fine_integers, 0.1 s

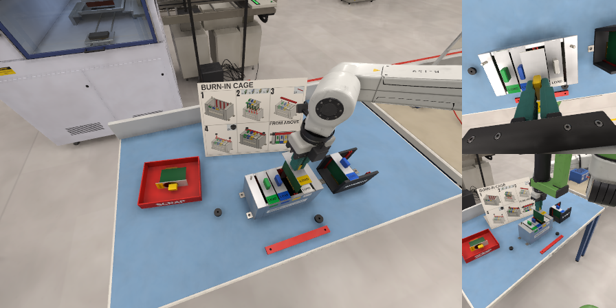R 727 -94 213, 0 0 -100, 0 -100 0, 11. Base. Camera 512 173 649, 56 -17 -81, -29 -96 0
72655,-9431,21281,-31405,-7,1,1108,0,0,0

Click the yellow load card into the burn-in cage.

72684,-9442,20748,-31390,-8,21,8,5,13,-1
